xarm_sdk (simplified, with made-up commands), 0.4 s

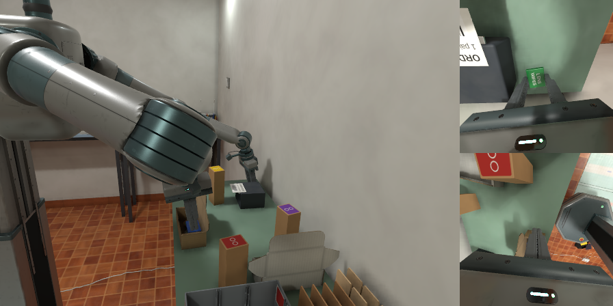R 446 -142 143, 13 18 -98, -99 -5 -14, 0. L 783 334 16, 24 2 -97, -10 100 0, 45. Base. Camera 381 -886 619, 21 93 -31, 98 -21 3
right.set_servo_cartesian([446.0, -141.9, 142.7, -171.9, 9.8, -85.4])
right.set_gripper_position(2)
left.set_servo_cartesian([782.7, 334.0, 15.9, -179.9, 13.9, -174.3])
left.set_gripper_position(296)
base.move(0.0, 0.0, 0.0)

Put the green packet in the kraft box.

right.set_servo_cartesian([445.9, -141.8, 142.7, -171.9, 9.8, -85.4])
right.set_gripper_position(34)
left.set_servo_cartesian([768.6, 338.6, 81.7, -179.9, 13.9, -174.3])
left.set_gripper_position(280)
base.move(0.0, 0.1, 0.0)
